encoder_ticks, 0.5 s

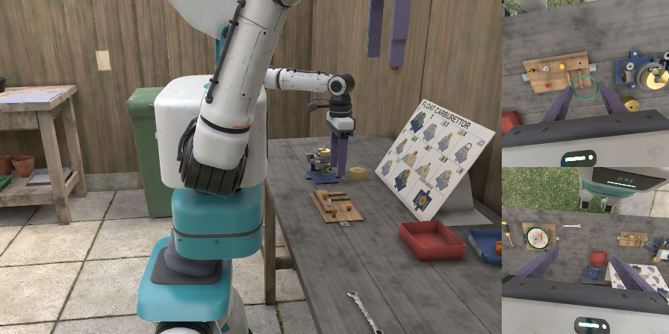R joints 163 9 -128 65 -21 110 -137, 360 -94 1342, 0 0 -100, 0 100 0, 128. L joints 102 77 -100 115 93 -90 43, 387 370 947, 0 0 -100, -9 100 0, 64. Torso joints 365. Base. Camera 107 -919 1437, 1 94 -35, 100 -2 -2
3900,2155,594,2790,1814,3298,488,128,3208,2925,907,3360,3105,1024,2538,64,365,0,0,2048

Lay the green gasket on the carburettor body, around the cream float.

3900,2155,594,2790,1814,3298,488,128,3252,3026,982,3225,3115,891,2307,62,365,0,0,2048
